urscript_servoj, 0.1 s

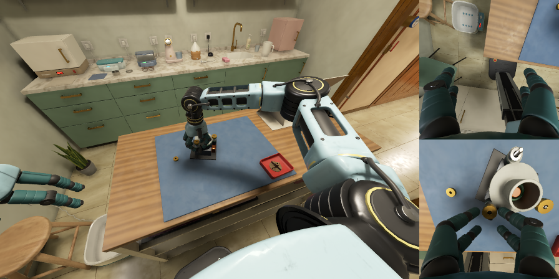R joints 97 42 -104 94 -86 80 -32, 506 -184 118, 0 0 -100, -12 -99 0, 29, tips 19 -23 131, 19 22 131, -19 22 131, -19 -22 131. L joints 131 63 -104 125 -62 98 -28, 352 213 296, 0 0 -100, 0 -100 0, 112, tips 19 66 131, 19 -66 131, -19 -66 131, -19 66 131. Torso joints 739. Base. Head -28 47. Camera 124 -38 579, 60 -33 -73, -47 -88 0
servoj([1.6994, 0.7355, -1.8199, 1.6439, -1.4927, 1.3982, -0.5612]) # right
rq_move(189) # right
set_thumb([0.019, -0.023, 0.131]) # right
set_index([0.019, 0.022, 0.131]) # right
set_middle([-0.019, 0.022, 0.131]) # right
set_ring([-0.019, -0.022, 0.131]) # right
servoj([2.2846, 1.0915, -1.8094, 2.1844, -1.0775, 1.7126, -0.4809]) # left
rq_move(0) # left
set_thumb([0.019, 0.066, 0.131]) # left
set_index([0.019, -0.066, 0.131]) # left
set_middle([-0.019, -0.066, 0.131]) # left
set_ring([-0.019, 0.066, 0.131]) # left
set_torso([0.739])
set_base([0.000, 0.000, 0.0000])
set_head([-0.4941, 0.8121])

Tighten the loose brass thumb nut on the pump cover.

servoj([1.6991, 0.7355, -1.8202, 1.6438, -1.4927, 1.3981, -0.5569]) # right
rq_move(208) # right
set_thumb([0.019, -0.019, 0.131]) # right
set_index([0.019, 0.017, 0.131]) # right
set_middle([-0.019, 0.017, 0.131]) # right
set_ring([-0.019, -0.017, 0.131]) # right
set_base([0.000, 0.000, -0.0001])
set_head([-0.4914, 0.8123])
